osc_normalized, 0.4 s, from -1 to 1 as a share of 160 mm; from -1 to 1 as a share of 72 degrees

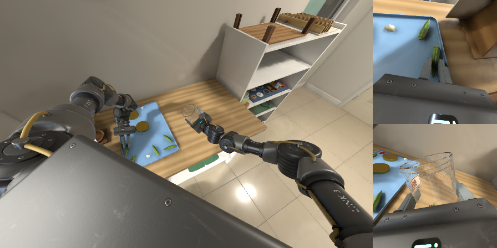R 577 214 145, 51 82 -26, 82 -37 45, 82. L 271 516 21, -63 -42 -65, -56 83 1, 17. Base. Head 26 53. Camera 117 32 720, 54 26 -80, 43 -90 0

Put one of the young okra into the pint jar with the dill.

[0.000, 0.000, 0.000, 0.000, 0.000, 0.000, -0.27, 0.002, -0.005, 0.095, -0.004, 0.001, -0.001, 0.84, 0.000, 0.000, 0.000, 0.000, 0.000]
